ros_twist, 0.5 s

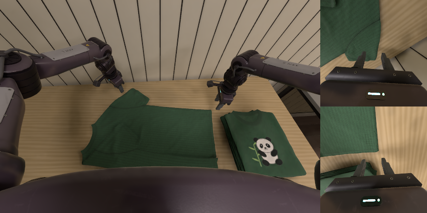R 527 -318 115, 0 0 -100, 99 -12 0, 47. L 633 240 122, 11 -2 -99, 67 74 6, 46. Base. Head 0 58. Camera 127 -1 735, 53 0 -85, 0 -100 0

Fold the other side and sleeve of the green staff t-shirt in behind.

right_twist: {linear: {x: 0.012, y: 0.002, z: -0.024}, angular: {x: 0.00, y: 0.00, z: 0.00}}
right_gripper: {position: 0.047}
left_twist: {linear: {x: 0.030, y: -0.010, z: -0.028}, angular: {x: -0.13, y: -0.12, z: 0.00}}
left_gripper: {position: 0.046}
cmd_vel: {linear: {x: 0.001, y: 0.000}, angular: {z: 0.000}}
head: {pan: 0.00, tilt: 0.00}
